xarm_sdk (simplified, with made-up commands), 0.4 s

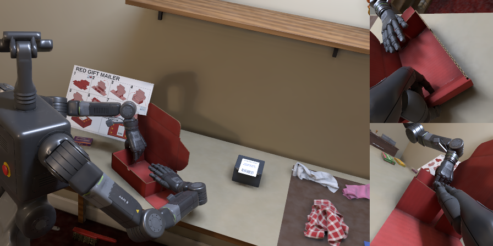R 481 -113 5, -6 55 -84, 10 84 54, 28, tips 49 106 75, 27 144 97, 4 153 102, -17 145 97, -39 122 86. L 496 111 28, 1 24 -97, 1 97 24, 12, tips 16 -27 124, 16 -66 125, 6 -43 69, -10 -41 61, -22 -40 56. Base. Camera -494 -1154 1114, 63 61 -48, 74 -67 12
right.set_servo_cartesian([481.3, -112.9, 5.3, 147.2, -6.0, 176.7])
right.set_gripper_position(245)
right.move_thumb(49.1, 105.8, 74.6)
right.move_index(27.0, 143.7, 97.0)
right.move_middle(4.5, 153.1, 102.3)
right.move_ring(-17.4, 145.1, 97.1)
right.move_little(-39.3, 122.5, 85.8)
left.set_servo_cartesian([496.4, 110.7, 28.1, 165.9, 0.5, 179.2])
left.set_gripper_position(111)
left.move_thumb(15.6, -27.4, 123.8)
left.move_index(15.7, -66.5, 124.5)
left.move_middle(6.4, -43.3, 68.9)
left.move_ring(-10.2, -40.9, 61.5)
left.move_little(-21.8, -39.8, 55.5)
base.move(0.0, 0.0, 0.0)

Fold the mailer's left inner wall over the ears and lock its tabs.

right.set_servo_cartesian([476.5, -113.5, -8.5, 147.9, -7.4, 176.7])
right.set_gripper_position(278)
right.move_thumb(58.1, 101.8, 75.6)
right.move_index(27.1, 143.9, 97.1)
right.move_middle(4.4, 153.2, 102.1)
right.move_little(-39.9, 120.6, 87.8)
left.set_servo_cartesian([497.6, 115.1, 26.7, 165.0, 0.1, 179.2])
left.set_gripper_position(0)
left.move_thumb(16.6, -47.1, 117.8)
left.move_index(17.7, -50.5, 119.5)
left.move_middle(6.4, -44.3, 67.8)
left.move_ring(-10.2, -41.1, 61.2)
left.move_little(-21.5, -39.7, 55.3)
base.move(0.0, -0.1, 0.0)
